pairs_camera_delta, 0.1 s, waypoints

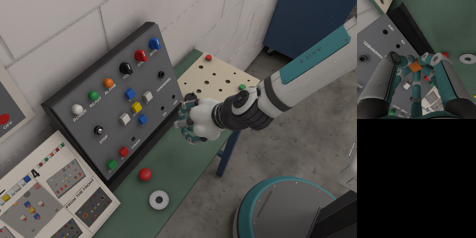R 21 14 790, -52 14 84, -59 66 -47, 18, tips 0 -19 147, 16 -5 146, 9 13 145, -9 13 146, -17 -5 146. Base. Camera 831, 4 -56 -83

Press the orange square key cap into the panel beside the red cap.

position x=-45 y=+46 z=-21 rotation rx=+9.6 ry=-10.8 rz=+7.9 grip=-15 thumb thumb_x=+0 thumb_y=+16 thumb_z=-10 index index_x=-19 index_y=+6 index_z=-12 middle middle_x=-6 middle_y=-16 middle_z=-10 ring ring_x=+4 ring_y=-17 ring_z=-10 little little_x=+20 little_y=+4 little_z=-13 | base forward=+0 left=+0 turn_left=+0.0
